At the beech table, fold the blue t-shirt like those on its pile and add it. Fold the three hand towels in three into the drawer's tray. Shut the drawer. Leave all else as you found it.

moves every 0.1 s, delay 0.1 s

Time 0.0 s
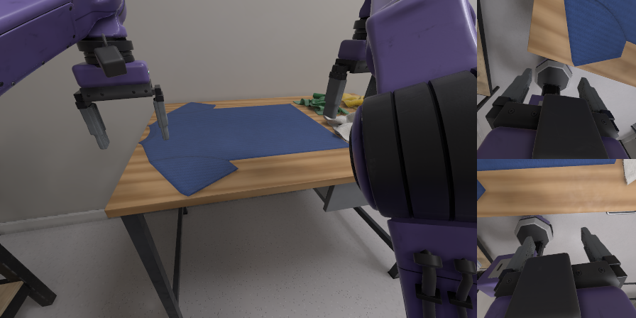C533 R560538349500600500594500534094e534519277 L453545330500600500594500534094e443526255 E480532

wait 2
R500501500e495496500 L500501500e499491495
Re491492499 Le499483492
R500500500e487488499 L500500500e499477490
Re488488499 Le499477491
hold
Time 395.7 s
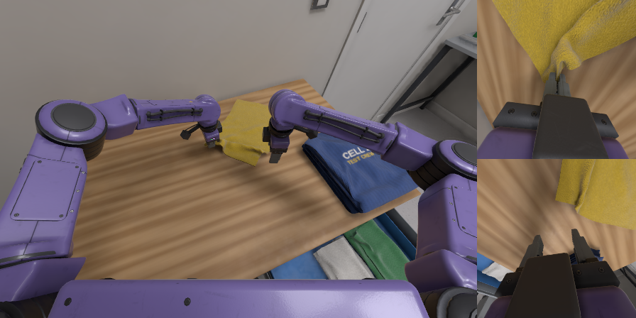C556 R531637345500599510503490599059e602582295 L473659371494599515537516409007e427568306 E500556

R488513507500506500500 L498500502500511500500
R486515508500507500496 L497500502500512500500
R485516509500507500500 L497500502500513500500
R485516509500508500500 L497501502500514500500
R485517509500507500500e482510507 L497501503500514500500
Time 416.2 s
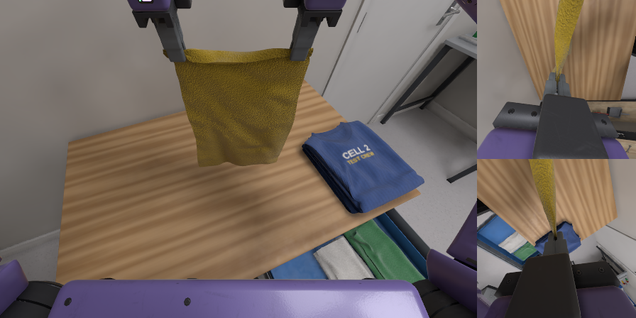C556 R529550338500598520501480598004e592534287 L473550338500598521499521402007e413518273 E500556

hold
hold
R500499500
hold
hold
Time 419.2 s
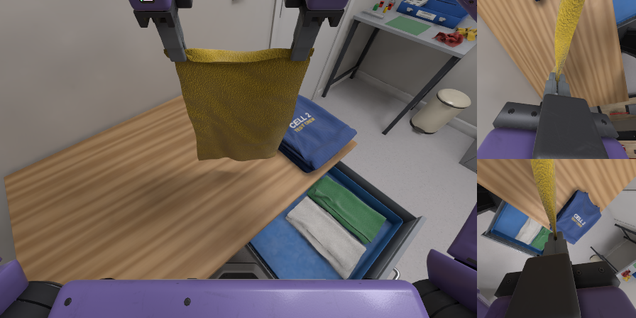C556 R529550338500598520500480598004e593534286 L474550338500598521500521402007e413518272 E500556

B466503414
L500499499500501500500 B465503412
R500499499 B464503412
B464503413
B465503412
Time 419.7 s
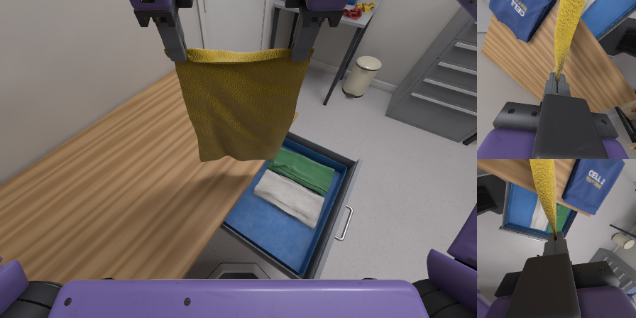C556 R529550338500598520500480598004e590534291 L474550338500598520499520402006e411518271 E500556

B466503415
L499500499 B467503419
B469503423
B471502428
B474502435
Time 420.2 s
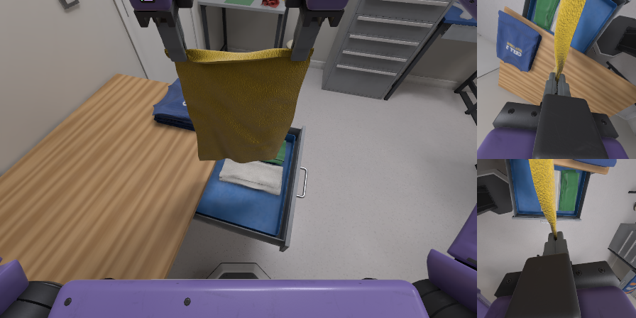C556 R529550338500598520500480598004e591534291 L474550338500598521499521402006e411518272 E500556

B476502441
B479502447
R499500501 L498500501 B482501456
B486501465
R498500501 B490501473
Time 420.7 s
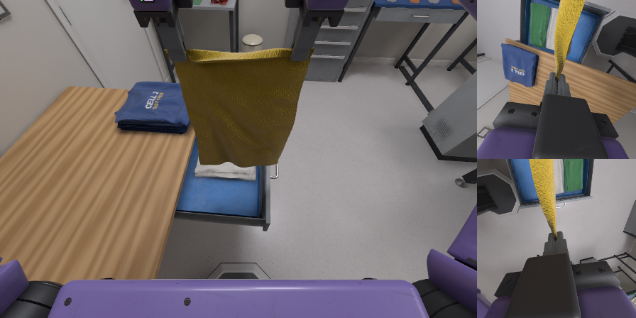C556 R529550338500598520500480598004e592534289 L474550338500598521499521402006e412518273 E500556

B493501482
R497500501 L498501501 B497501491
R498500501
hold
hold
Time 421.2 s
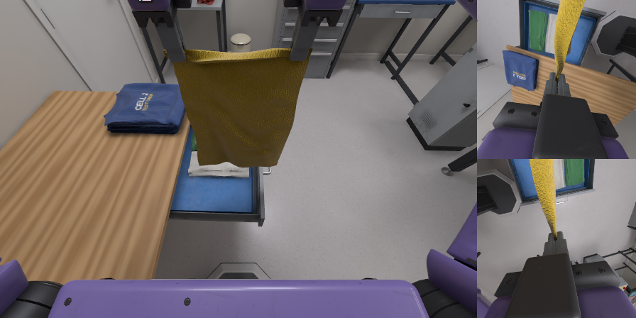C556 R529550338500598520500480598004e592534287 L473550338500598521499521402006e413518272 E500556

hold
hold
hold
hold
hold
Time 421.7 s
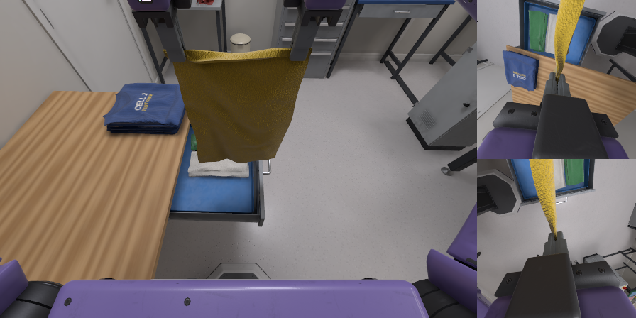C556 R529550338500598520500480598004e592534287 L473550338500598521499521402006e413518272 E500556

B500500500
hold
hold
hold
hold
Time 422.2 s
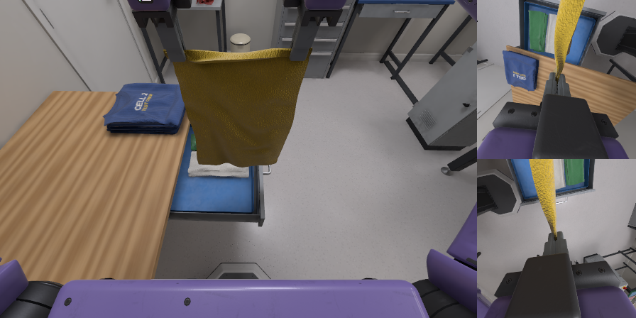C556 R529550338500598520500480598004e592534287 L473550338500598521499521402006e413518272 E500556

hold
hold
hold
hold
hold
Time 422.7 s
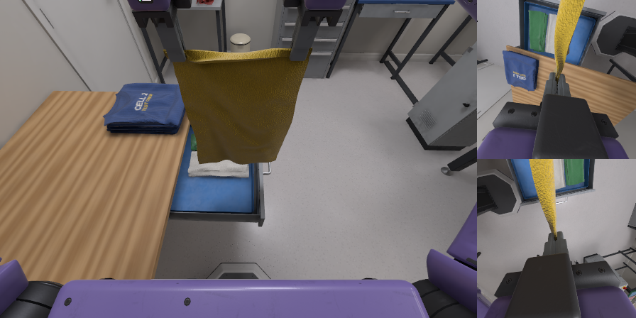C556 R529550338500598520500480598004e592534287 L473550338500598521499521402006e413518272 E500556

hold
hold
hold
hold
hold
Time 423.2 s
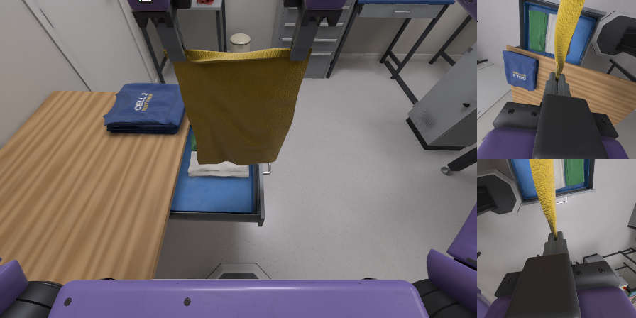C556 R529550338500598520500480598004e592534287 L473550338500598521499521402006e413518272 E500556

hold
hold
hold
R497500500 L497500500
R495500500 L495500501
R491501501 L491501501500500501500
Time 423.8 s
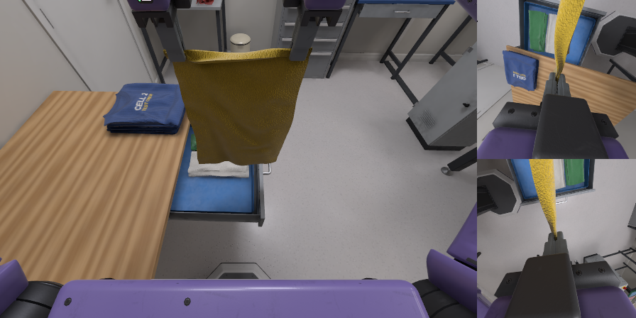C556 R528550338500598520500480598004e592534287 L473550338500598521499521402006e413518272 E500556

R489501501 L489502502
R487503502500501500500 L487502502500501501500
R486503502 L485503503500501501500
R484504502 L483504503500501502500
R482505502 L482505503
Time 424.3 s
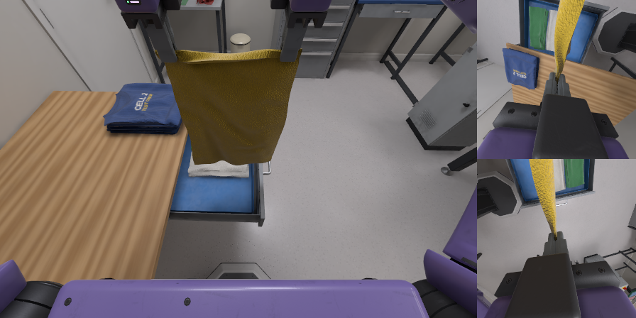C556 R524551338500598520501480598004e589533288 L468551339499598521499521402006e410519272 E500556

R481507503500501500500 L481506503499501502500
R480508503 L480507503499501502500
R480509503e485504509 L480509504
R480510503500501501500 L480510504500500502500
R482511503500502501500 L482511503500500502500
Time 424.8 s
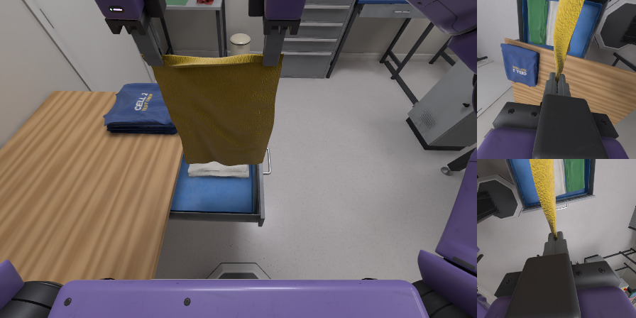C556 R516554340501598520501480598004e583533290 L461554340497598520497520402006e406521271 E500556

R483511502 L484511503500501503500
R486512502 L486512503500501503500
R488513502499501500500 L488512503e492508503
R490513502 L490513503499501502500e492508503
R492514502 L492513503499501502500e494508504
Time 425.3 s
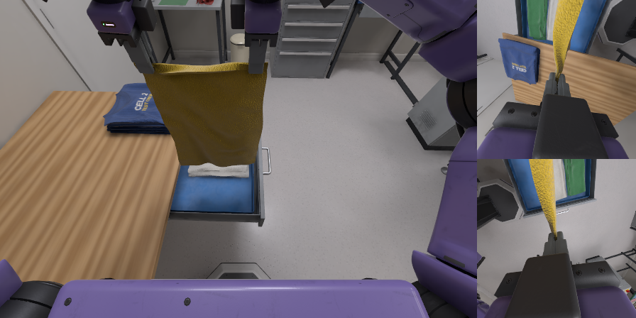C556 R510559341500598519503481598004e579535293 L454559342494598520496520402006e402523271 E500556

R494514502500501500500 L494514503
R496515501 L496515502500500502500
R498516501 L497516501500500502500
R498518501 L498518501
R498520502e502513507 L498519502
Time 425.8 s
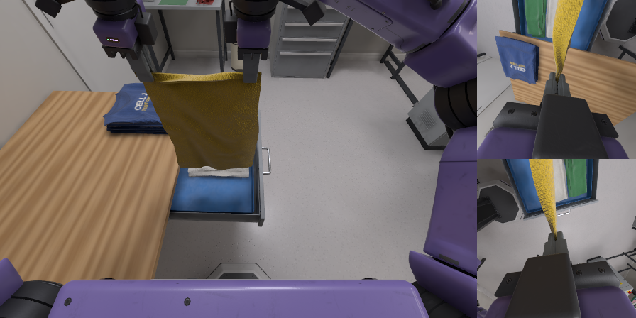C556 R508565341501598519503481598004e578538295 L452565343491598519495519402006e400526272 E500556

R498521502499500500500 L498521503500500501500
R498522502 L498522503
R498523501 L498524502499500502500
R499525501 L498525501
R499526501 L499526501
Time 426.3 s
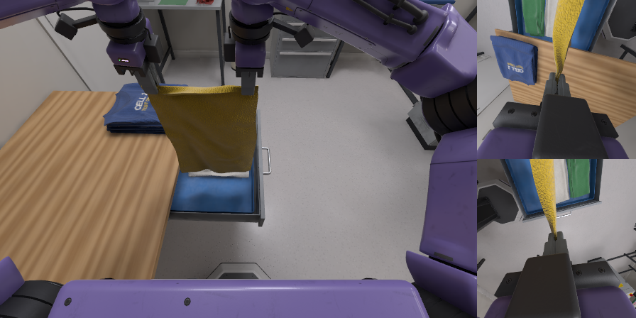C556 R507574342501598518503482598004e579543297 L451574344490598519495518402006e399528273 E500556

R499527501e504517507 L499527501500501501500e494511506
R499527501 L499527502e494511507
R499527501499501500500 L499527502500500501500e495511507
R499526501 L499525502500500501500
R500524500 L500524501
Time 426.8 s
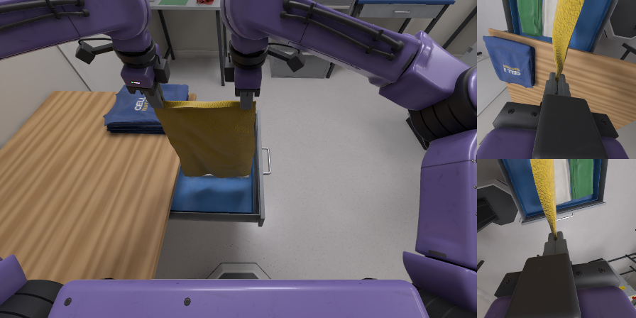C556 R506585343501598518503482598004e581549300 L451585344488598518494518402006e397532276 E500556

R500522500 L500522500
R500519500 L500520500500500501500
R500518500 L500518500
R500515501 L500515500
R500512500 L500513500
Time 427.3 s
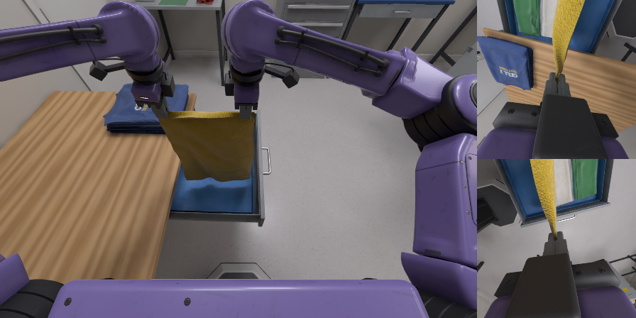C556 R506593343501598518504482598004e582553301 L451593345487597518495518402006e396535278 E500556

R500508500
hold
hold
hold
L500500500
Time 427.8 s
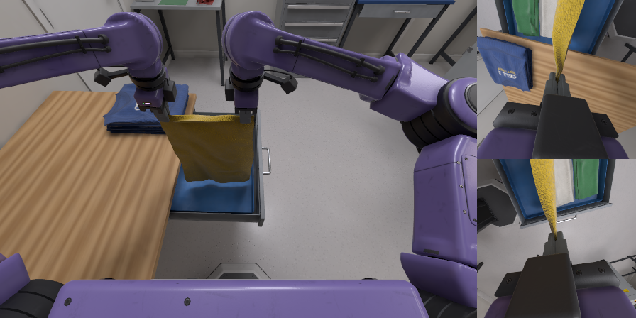C556 R506596343501598518504482598004e582555302 L451596345487597518494518402006e396535278 E500556

hold
hold
hold
hold
hold
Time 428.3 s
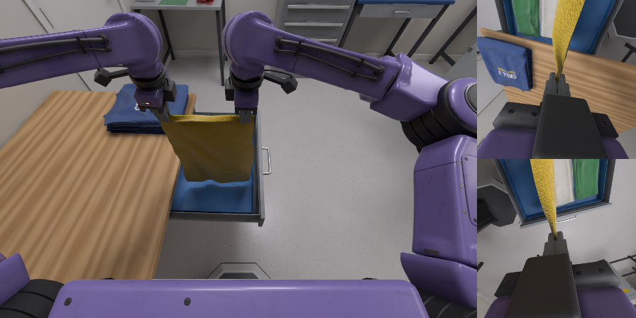C556 R506596343501598518504482598004e582555302 L451596345487597518494518402006e396536278 E500556

hold
hold
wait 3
R500500500 L500501501
R500501501 L499503502
R499502501e499506502 L499505503
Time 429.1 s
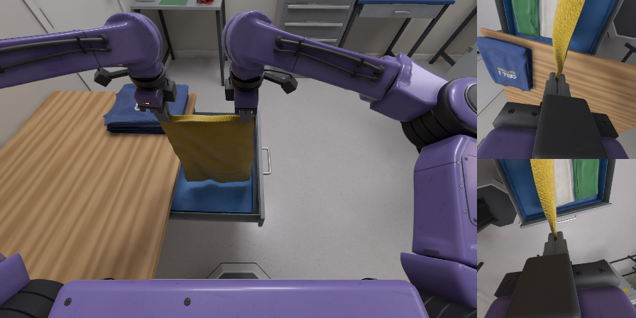C556 R506596343501598518504482598004e582555302 L451596345487597518494518402006e396536279 E500556

R499504501e499506502 L498507503499500501500
R498504501 L498508503
R498505502 L498510504
R498506502 L499511504
R498508501 L498512504501501501500
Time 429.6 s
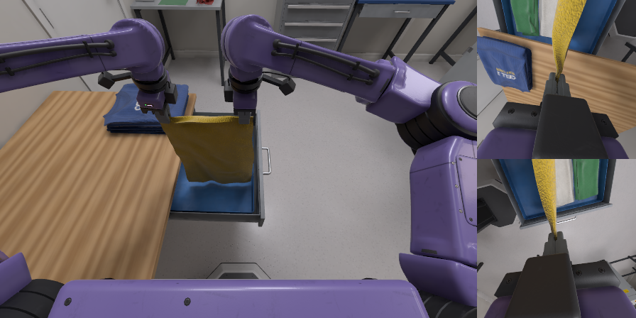C556 R505597344501598518504482598004e582556302 L450599346486598517494517402006e396536280 E500556

R499509501 L499513503e499507505
R499511501 L499514502e499508505
R500512501 L499514501500500501500e499508505
R500514500 L499515500
R500514499 L500514499
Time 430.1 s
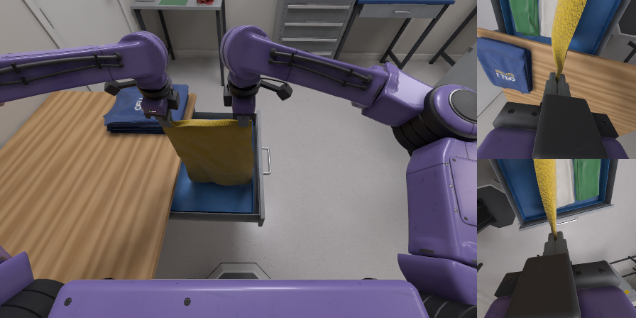C556 R505601344501598518504482598004e581558303 L450604348485597518494517402006e396539282 E500556

R500514498 L500514498
R500512493499500501500 L500512494499500500500
R500510488 L499511488
R500510483498500500500e506504499 L500510482
R500510480e506504499 L500510478499500500500
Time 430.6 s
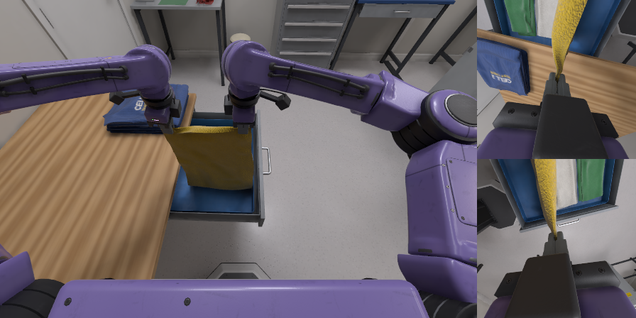C556 R505607342500599517503483598004e583561303 L450610345485597517494516402006e396540282 E500556

R500512480e504506500 L500511478
R500513482498500500500 L499513480498500500500
R500515483 L499515482
R500517484 L499518483498500500500
R499520484498501500500 L500519483498500500500
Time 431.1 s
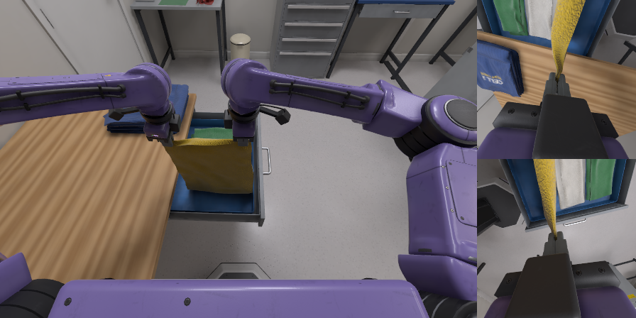C556 R505612335501599515503485599004e585563303 L449615337485598516494515401006e393541280 E500556

R499521484498501500500 L500520483
R499521484 L499521483498500500500e495509500
R500520484498500500500 L499521483498500500500e496509501
R500520485498500500500 L500521483498500500500e495509501
R500520485 L500520484498500500500e496507501
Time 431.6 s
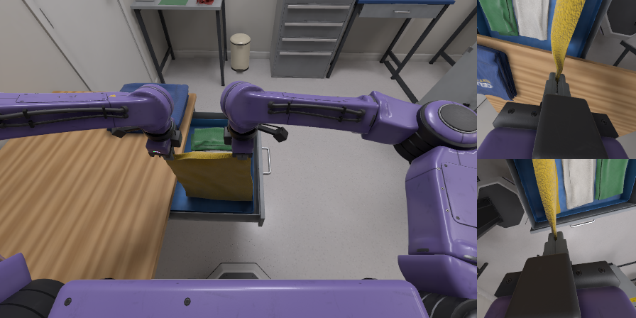C556 R504620328501599513503487599004e586566303 L449623331485598514495513401006e390544279 E500556

R500520485498500501500 L500520484498500500500e497507501
R500519485498500500500 L499519485e498507501
R500518486 L499518485498500500500e497505500
R499517487498500500500 L499517487e498506501
R499515489 L500515488e499506502
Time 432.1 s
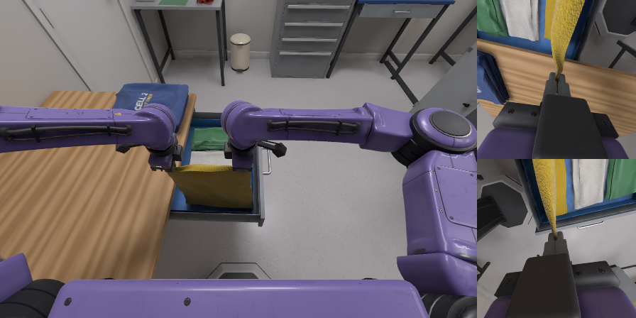C556 R504628322501599511503489599004e587570303 L449631325485598511495511401006e389547280 E500556

R500514490 L500514489499500500500
R500512491499501500500e502510500 L500512490499500500500
R500511492e502509500 L500511491
R500510493498500500500 L500509493499499500500
R500508494 L500508495
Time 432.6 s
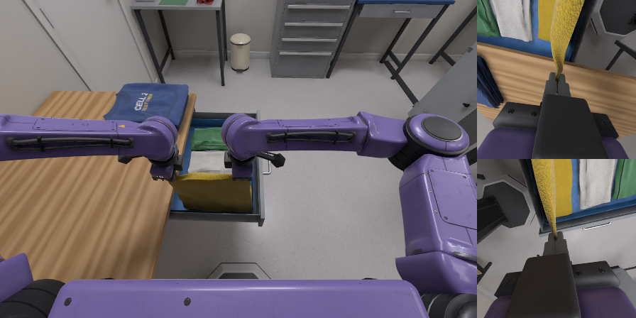C556 R504633319500600510504490599004e587573303 L449636321485598510495509401006e388549280 E500556

hold
L500503498
hold
hold
hold
